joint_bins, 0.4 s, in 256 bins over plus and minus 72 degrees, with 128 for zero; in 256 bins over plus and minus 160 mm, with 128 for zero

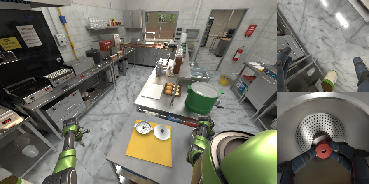R joints 59 30 58 -34 -82 -97, 337 -739 950, 8 5 -100, 75 66 9, 24, tips 0 -20 144, 12 20 146, -12 20 146. L joints 0 37 56 0 -104 0, 727 220 1009, 48 0 -88, -88 0 -48, 126, tips 0 75 145, 12 -74 147, -12 -74 147. Torso joints 794. Base. Camera 115 -36 1816, 74 -31 -59, -39 -92 0

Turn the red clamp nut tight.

129 139 108 138 106 179 18 128 128 128 128 128 128 128 128 128 128 128 128 128 128 128 255 128 128 128 128 128 128 128 128 128 128 128 128 128
